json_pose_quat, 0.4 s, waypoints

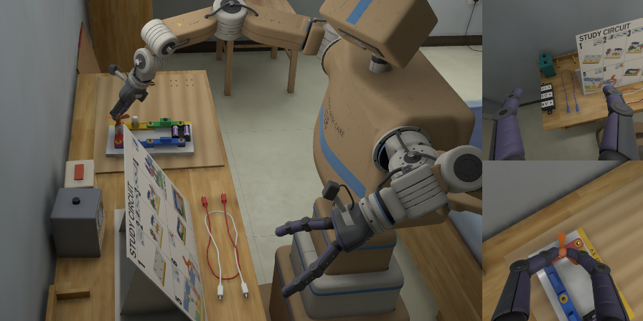R 620 -354 105, 42 -27 -87, -55 -83 0, 8, tips 0 -13 144, 0 12 146. L 324 444 327, 81 -4 -58, -14 -98 -12, 126, tips 0 75 146, 0 -74 147. Base. Camera 532 1069 1016, -15 -78 -60, -99 15 5
{"right": {"position": [0.620, -0.354, 0.105], "rotation": [0.072, 0.926, -0.278, 0.246], "gripper": 0.008, "thumb": [0.000, -0.013, 0.144], "index": [0.000, 0.012, 0.146]}, "left": {"position": [0.324, 0.444, 0.327], "rotation": [0.023, -0.885, 0.093, -0.456], "gripper": 0.126, "thumb": [0.000, 0.075, 0.146], "index": [0.000, -0.074, 0.147]}, "base": [0.000, 0.000, 0.000]}

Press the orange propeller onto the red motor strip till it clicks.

{"right": {"position": [0.620, -0.354, 0.102], "rotation": [0.075, 0.923, -0.287, 0.245], "gripper": 0.000, "thumb": [0.000, 0.013, 0.130], "index": [0.000, -0.026, 0.120]}}
